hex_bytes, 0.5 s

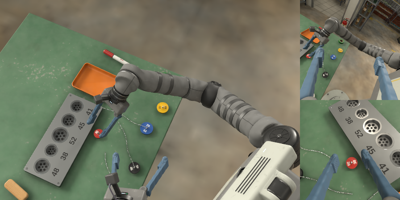R -103 1399 558, -45 78 -42, -68 0 73, 56. L 44 1057 326, 26 44 86, 95 -27 -15, 124. Camera 1475, 6 90 43, 100 -7 0

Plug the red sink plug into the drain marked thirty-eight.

7207F090F800800800DF0800801800800800800000
